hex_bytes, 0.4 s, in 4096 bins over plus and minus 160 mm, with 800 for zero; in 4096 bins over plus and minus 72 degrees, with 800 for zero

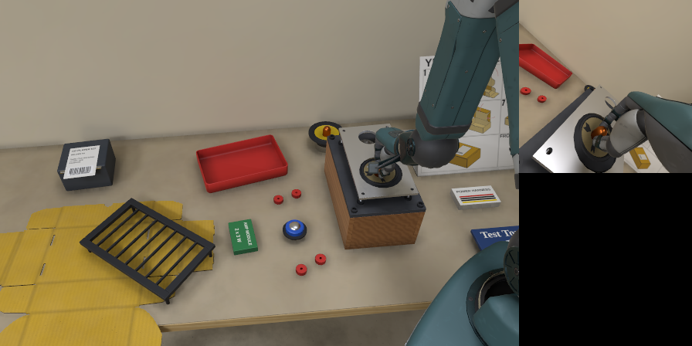R 239 674 712, -2 99 17, -7 -17 98, 7, tips 15 31 124, 16 61 126, 6 45 63. Base. Camera 839, -2 69 72, 100 3 0

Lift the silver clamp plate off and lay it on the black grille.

7FB7E588F82D7F9800FFF800800800800800800800800800800800800
